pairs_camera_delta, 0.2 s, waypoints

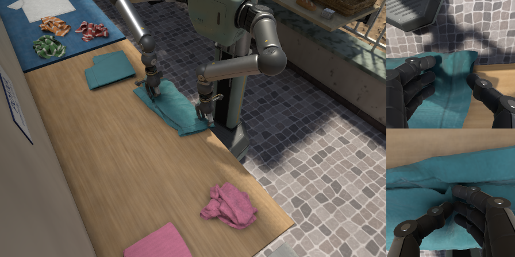R -206 -186 1465, 1 64 77, -58 -62 53, 0, tips 0 -5 142, 23 12 147, 0 10 145, -23 11 147. L 67 -47 1368, 6 61 79, 43 70 -57, 42, tips 0 31 145, 23 -29 147, 0 -29 147, -23 -29 146. Base. Camera 1898, -1 -64 -77

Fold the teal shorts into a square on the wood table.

R: position x=+0 y=+0 z=+0 thumb thumb_x=+0 thumb_y=+9 thumb_z=-5 index index_x=+0 index_y=+0 index_z=+0 middle middle_x=+0 middle_y=-14 middle_z=-7 ring ring_x=+0 ring_y=+0 ring_z=+0 | L: position x=-2 y=-9 z=-12 grip=-1 thumb thumb_x=+0 thumb_y=+0 thumb_z=+0 index index_x=+0 index_y=-1 index_z=+0 middle middle_x=+0 middle_y=+0 middle_z=+0 ring ring_x=+0 ring_y=+0 ring_z=+0 | base forward=+0 left=+0 turn_left=+0.0
